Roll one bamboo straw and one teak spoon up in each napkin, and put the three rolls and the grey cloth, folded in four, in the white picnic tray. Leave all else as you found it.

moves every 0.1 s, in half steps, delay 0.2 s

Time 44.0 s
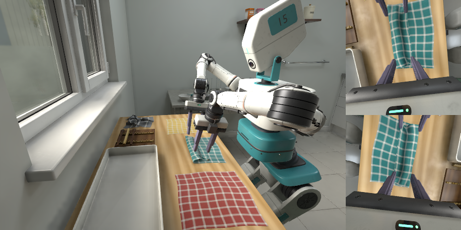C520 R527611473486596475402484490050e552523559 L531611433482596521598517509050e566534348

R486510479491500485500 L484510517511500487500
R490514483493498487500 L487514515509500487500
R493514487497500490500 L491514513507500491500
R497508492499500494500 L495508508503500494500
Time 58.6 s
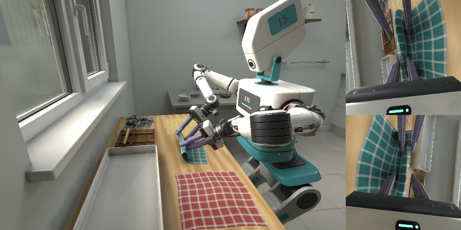C520 R508611462434561457435424494050e543539558 L510611440421554528557582505021e558547351

R500500498501498464500
R502502500500498462500
R502502500500498462500
R500502498499498464500
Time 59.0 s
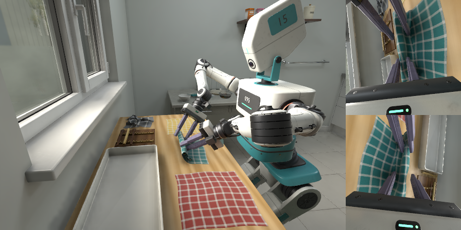C520 R508611462452576456418444492050e548531560 L510611440421554528557582505021e558547351

R502502498499498464500 L500498500
R504502498500498462500
R504502498500498462500
R504504498500498462500
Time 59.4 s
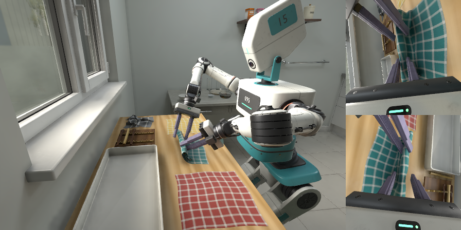C520 R508611462476586455405469491050e549529559 L510610440421554528557582505021e558547351

R504504498499500464500
R504502498499500464500
R504500498499500464500
R504500498499500464500 L500498500
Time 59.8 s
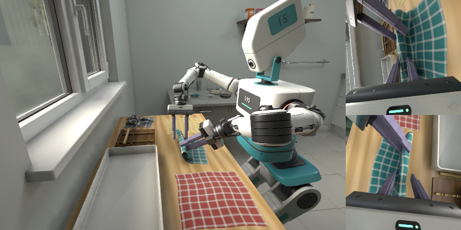C520 R508612461501589454400497491050e544536557 L510610440421554528557582505021e558547351

R504502498499500464500
R504502498499500464500
R504500498499502464500e479524464
R504500498499502464500
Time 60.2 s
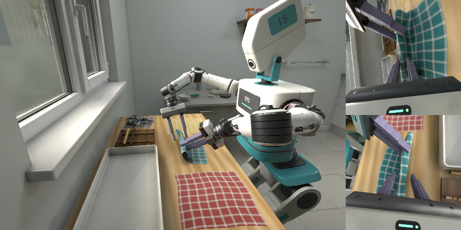C520 R509612461527585454404525491050e538543551 L510610440421554528557582505021e558546351

R504500500501502464500 L500498500
R504500500501502464500
R502500498501502470500
R502500498500502476500
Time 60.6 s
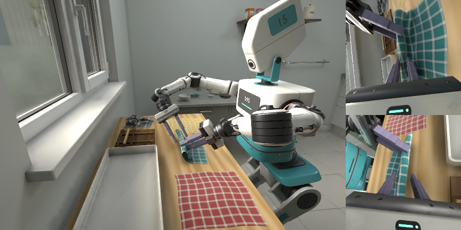C520 R510612461546576453413548492050e533550543 L510610440421554528557582505021e558547351

R502500498500502480500
R502500498499502486500
R502500500501500494500
hold
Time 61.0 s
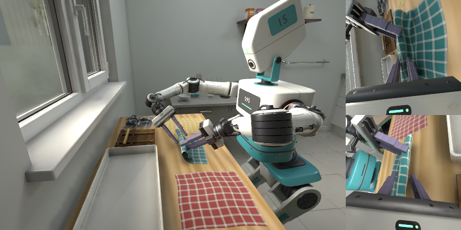C520 R511612460561564452425566493050e531556536 L510610440421554528557582505021e558546351

hold
hold
hold
hold
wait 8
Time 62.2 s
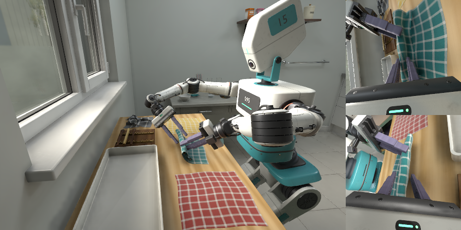C520 R511612461561563453426567493050e530557535 L510610440421554528557582505021e558546351

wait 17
R500500500500500500496
hold
hold
hold
R500500500500500500496
hold
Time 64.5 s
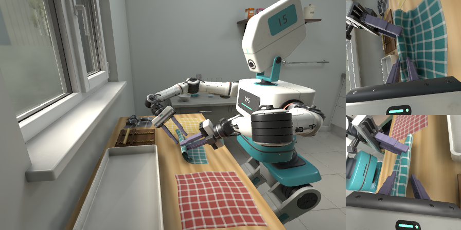C520 R511612461561563453426567493047e530557535 L510610440421554528557582505021e558546351

R500500500500500500496
hold
R500500500500500500496
hold
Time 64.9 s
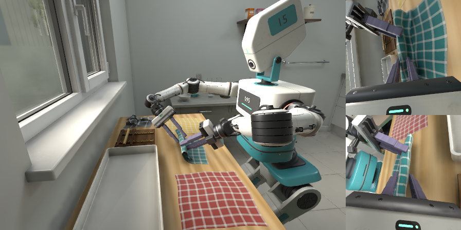C520 R511612461561563453426567493039e530557535 L510610440421554528557582505021e558546351

R500500500500500500496
hold
R500500500500500500496
hold
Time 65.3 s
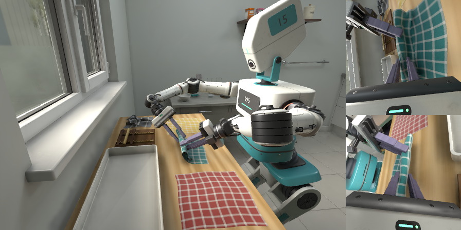C520 R511612461561563453426567493031e530557535 L510610440421554528557582505021e558546351

R500500500500500500496
hold
R500500500500500500496
hold
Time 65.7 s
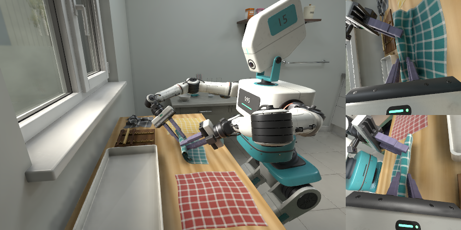C520 R511612461561563453426567493023e530557535 L510610440421554528557582505021e558546351

R500500500500500500496
hold
R502500500498500500496
hold
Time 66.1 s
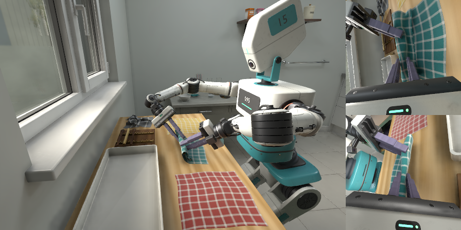C520 R511612461561563453426567493018e530557535 L510610440421554528557582505021e558546351

R502498498500498498496
L498500500
R502500498498498500500
hold
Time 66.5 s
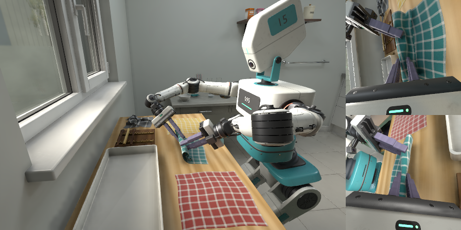C520 R511612461561563453426567494017e530557535 L510610440421554528557582505021e558546351

hold
hold
R502498500
hold
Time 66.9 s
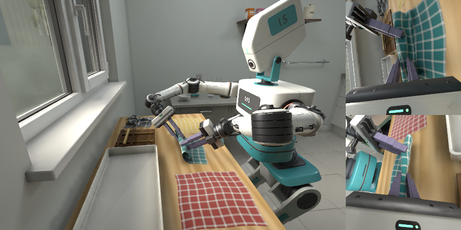C520 R511612461561564453426567494017e530557535 L510610440421554528557582505021e558546351

hold
hold
hold
L498500500500500500531
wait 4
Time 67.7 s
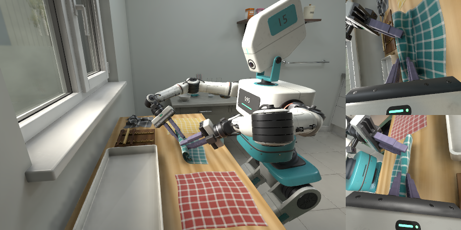C520 R511612461561563453426567494017e530557535 L510610440421554528557582505021e558546351

hold
hold
hold
hold
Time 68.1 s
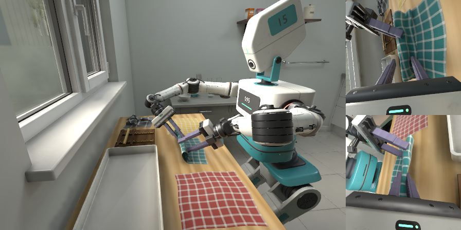C520 R511612461562563453426567493017e530557535 L510610440421554528557582505052e558546351

R500500500500500504500 L500502500500500496500
R500500500499500510500 L500500500503500490500
R498500500498500518506 L498500500503502484500
R496500500498500524500 L498502500502502478500
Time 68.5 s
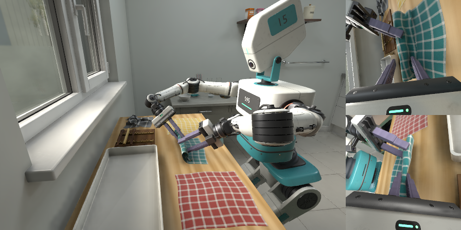C520 R511612461560564452424565493016e530557535 L510610440422555529559580505052e559546351

R496500500497500528500 L500500500505502472500
R496500502497500532500e518464544 L500500500505502468500e523464490
R496498500497500534500 L500500500507502467500
R496498500497500536500 L500500502507502465500
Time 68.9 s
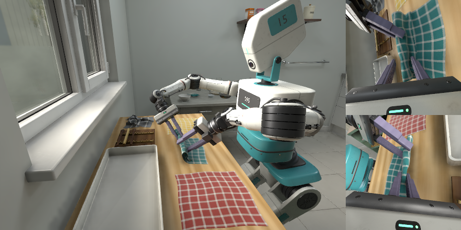C520 R510612460547574451413549492016e533552542 L510610440433568531573568507052e563542348

R496500500497500536500 L500500502507502465500
R494498501497500534500 L500500502507502467500
R494498501497500534500 L502500502507502467500
R496498500495500534500 L502502500505502464500e491502507
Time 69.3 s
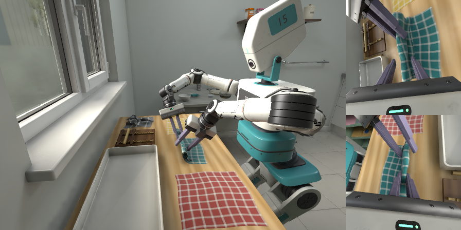C520 R509612460525583450403524491016e538545552 L509610440454581536588547509052e566536347

R496498500495500536500 L502502502505502464500
R496498500497500536500e526472524 L502500502507502467500
R496498500497500534500 L504502502507500467500
R494496499497500534500 L504502502507500467500
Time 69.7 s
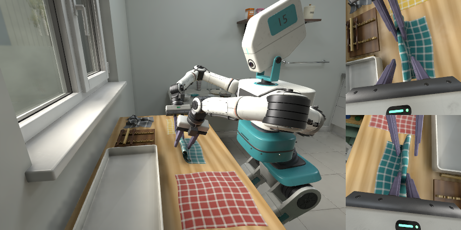C520 R508611460502585447401496491016e543541559 L509610440477588541597521509052e564536349

R494498501497500534500 L502500502507500467500
R496498502497500534500 L502500500507500467500
R496498500497500534500e517480510 L502500502507500467500
R496496500497500536500e511498511 L502500502507500467500
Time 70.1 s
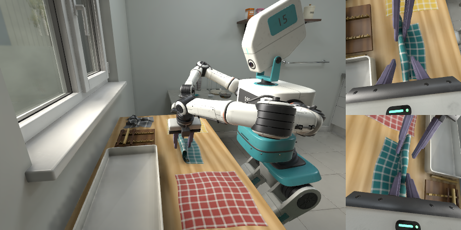C520 R507611460480581445405470491016e548535563 L510610440500589546599495510052e559542352

R496496500497500536500 L502500502507498467500
R496496500497500534500 L504498502507498467500
R496496500497500534500 L504498502507498467500
R494494499497500536500 L502498502507498467500
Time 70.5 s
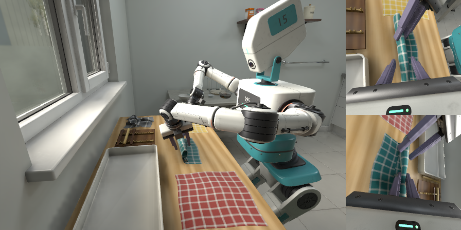C520 R507610460459571443417446492016e551534566 L510610441522583551595469509052e553547357

R492494499497500538500 L502498502507498467500e474522538
R494494499497500536500 L502498502505498468500
R496494500495500530500e497562512 L502500500504500474500
R498494496496498524500e504588520 L502500500504500480500
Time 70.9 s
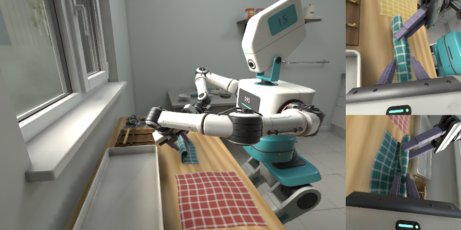C520 R506609460442556441434425493016e550546570 L511609441542571556583445508052e548553365

R501494492496498518500 L502500502501498484500
R503496492497498514500e521628514 L502498502501498488500
R498498502499500510500e535640513 L502498500503500492500
R493502511501504506500e529594511 L500500500500500496500
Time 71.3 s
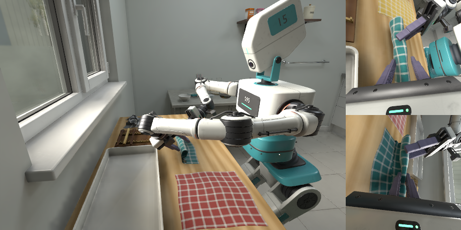C520 R506608459435546440446416495016e550562574 L511609442551564558575434507052e544557371

Re512534503
R500498500
hold
hold
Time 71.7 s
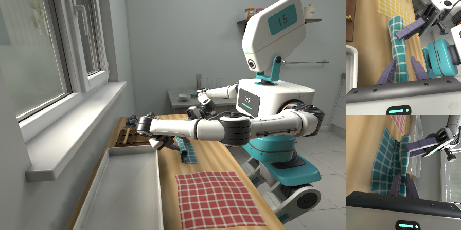C520 R505608460432543441450413495016e555581575 L511609442553561558572431507052e544558372

hold
L502502502
L504504504
hold
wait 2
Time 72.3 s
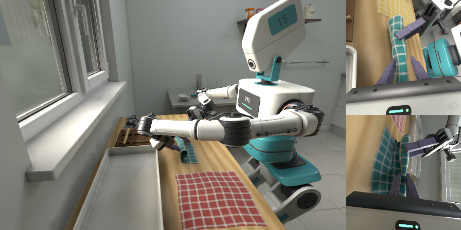C520 R505608460432543441450414495016e555581575 L512609442553561558572431507052e544558372

L500500500500500498496
hold
L500502500500500500500
hold
L500500500
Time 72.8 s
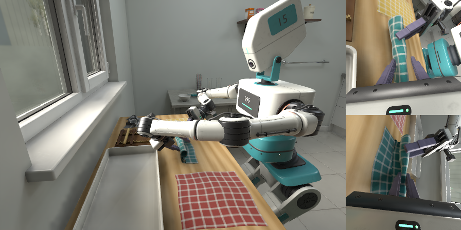C520 R505608460432543441450414495016e555581575 L512609442554561558571430507052e543559372

L500500500500500500496
hold
L500500500500500500496
hold
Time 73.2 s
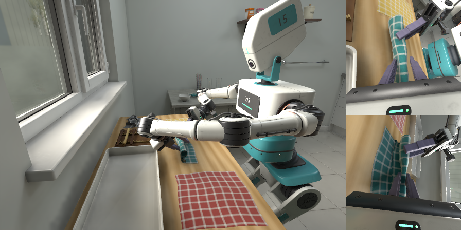C520 R505608460432543441450414495016e555581575 L512609442554561558572431507044e544559372

L500500500500500500496
hold
L500500500500500500496
hold
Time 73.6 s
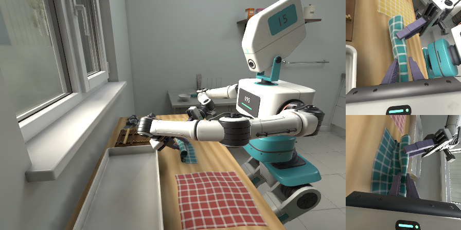C520 R505608460432543441450414495016e555581575 L512609442554561558572431507036e544559372

L500500500500500500496
hold
L500500500500500500496
hold
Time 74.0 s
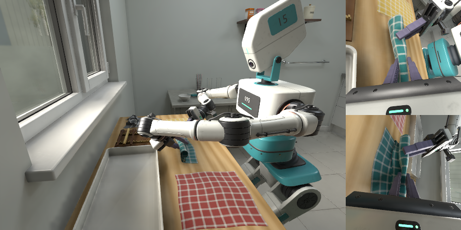C520 R505608460432543441450414495016e555581575 L512609442554561558572431507028e544559372

L500500500500500500496
hold
L500498500500500500496
hold
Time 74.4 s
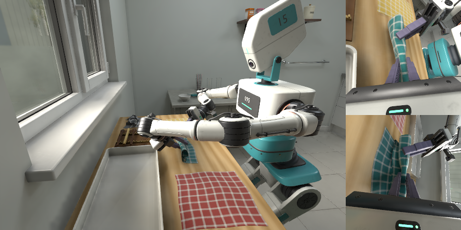C520 R505608460432543441450413495017e555581575 L512609442554561558572431507022e544559372

L500500500500500500496
hold
L502500502502500500496
hold
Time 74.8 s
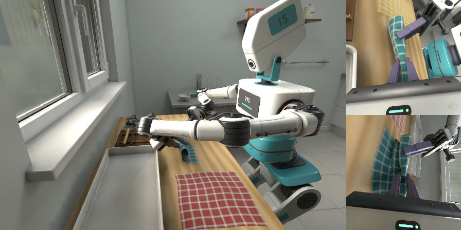C520 R505608460432543441450413495017e555581575 L512609442554561558572430507019e544559372

hold
R500500500500500500537
hold
hold
L500500500500500500506
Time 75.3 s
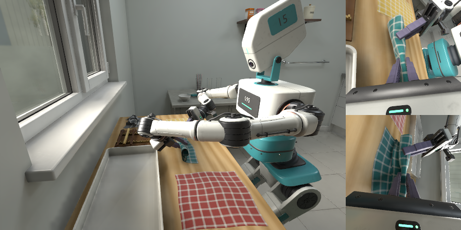C520 R505608460432543441450413495017e555581575 L512609442554561558571430507019e544559372

L500500498500500500506
hold
L500500500
hold
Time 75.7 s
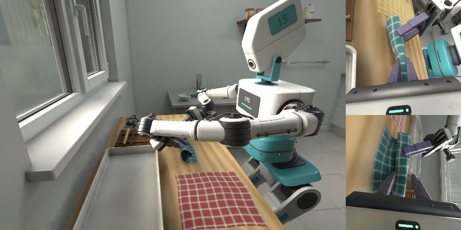C520 R505608460432543441450413495054e555581575 L512609442554561559572430507017e544559372

hold
hold
hold
R500502500500500496500 L498500500499500506500
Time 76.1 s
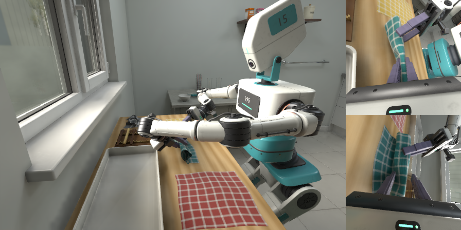C520 R505608460432543441450413495054e555581575 L512609442554561559572430507017e544559372

R500502500501500490500 L498500500499500512500
R500500500502500482500 L498500500498500518500
R500502500502500476500 L498502500498500522500
R500504500503500472500 L496502498497500528500
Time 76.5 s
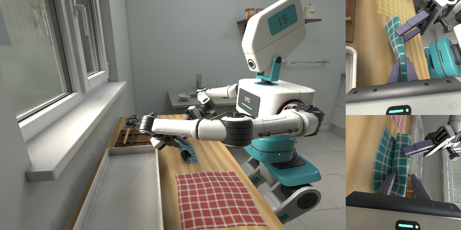C520 R505608460434547441445416495054e554580575 L512610442550564558576435507017e544558370

R502504498503500466500 L496502500497500532500
R504502498503500464500 L496502500497500534500
R504504500503500464500e485464491 L496502500497500536500
R504504500503500464500 L496500498497500536500
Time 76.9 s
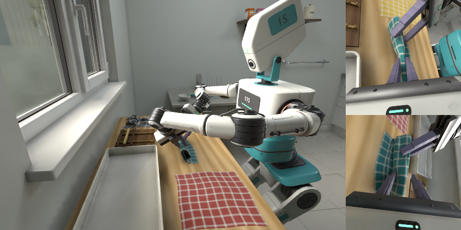C520 R505609460445560442430429494054e551574574 L511610442537574557587451508017e549553362

R504502500503500464500 L496500498497500534500
R504502498503500462500 L494502499497500534500e529474471
R504502500503500462500 L494502499497500534500
R506502501503500464500 L496500500497500534500
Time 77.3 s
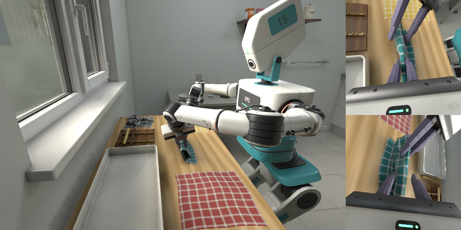C520 R506609460466575444412454492054e548568571 L510610442512583554597480509017e555548354

R504502500503500464500 L496500500497500536500
R504502498503500464500 L494498499497500536500
R504502498503500464500 L494498497497500534500
R504502500503500464500 L496500498497500534500
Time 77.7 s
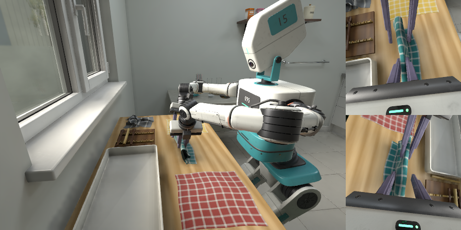C520 R507610460489583446402481491054e544566566 L509610442489585552599507509017e561543348

R506502501503500464500 L496500500497500534500
R506502501503500466500 L496498500497500534500
R504500500503500466500 L494498499497500536500e517482494
R504500500505500464500 L496498500497500536500
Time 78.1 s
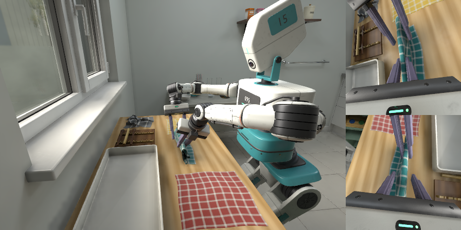C520 R508610460512584448401509491054e539566559 L508610442467580550594533509017e566540345

R504500500505500464500 L496498500497500534500
R504500498503500464500 L494498497497500534500
R504500498503500466500 L494496499497500536500
R504500500503500466500 L494496499497500538500
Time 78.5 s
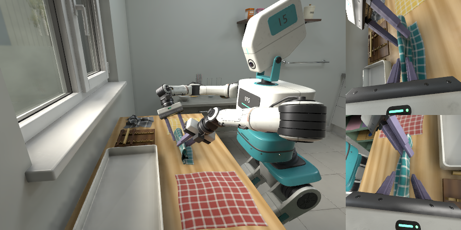C520 R509610460535579450407536491054e535568550 L507610442447570548582557508017e569539343

R504498500503500466500 L494494499497500536500e497546490
R504498500503500470500 L496494502497500532500
R504498500504500474500 L498496502498500526500
R502500500504500482500 L501494510500502520500e503580486
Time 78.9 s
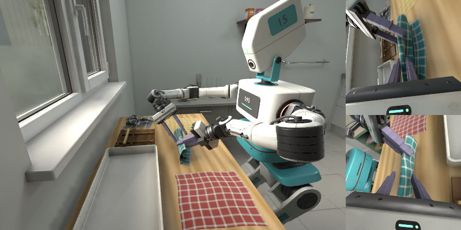C520 R510609460555568452420559492054e532570540 L507609442430555547564577506016e569550340

R502500500501500488500 L500496504501502514500e520618484
L495500491499498508500e523594486
R500500500500500498500 L497502492e515542493
hold
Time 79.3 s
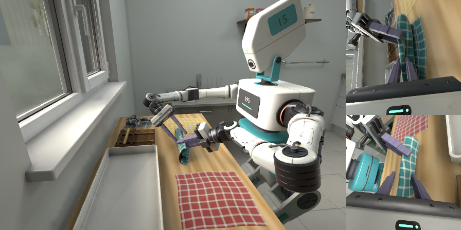C520 R510609460563561453428569493054e530571534 L506608442424545546553584505016e569567338

L500500500
hold
hold
R491494505
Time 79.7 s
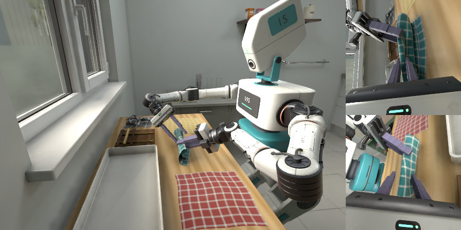C520 R510609460564561453428569493054e530571533 L506609442423545546553585505016e571572337

R483484512
R478476516
R474474520
R472472522
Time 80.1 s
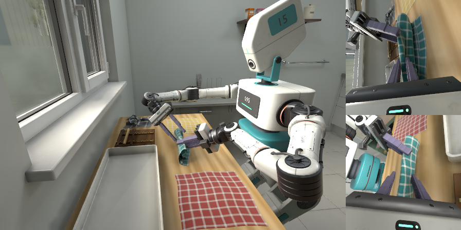C520 R508607462564561453428569493054e530570532 L506609442423545546553585505016e571572337

R474472524
R480476524e498464478 L498502500501500494500e500500500
R486480525502500500497e499456488 L494504499501500488500e496484502
R491480529502500502500e501462506 L492504499502500482500
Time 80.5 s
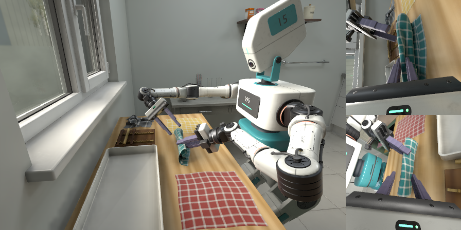C520 R502601467564561453428570493054e529565527 L506609442424545546553584505016e571572337

R497484532501498506500 L490506499502500478500
R501486534501496512500 L490506499502500476500
R503488536505494516500 L488506499502500476500
R504488539506494519496 L488506499502500474500
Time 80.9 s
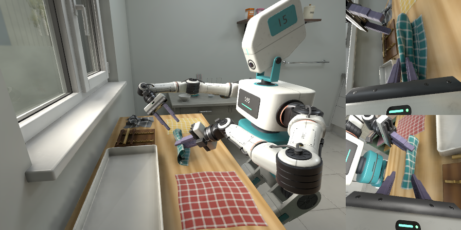C520 R501597473562564454426567493051e529558528 L504610441431555547565576506016e570567337

R504488539506494521500 L490508499503500472500
R507490535506494523496 L490508499503500472506
R509492529508494525500 L490508499502500474500
R510494523508494523496 L490506499502500474500
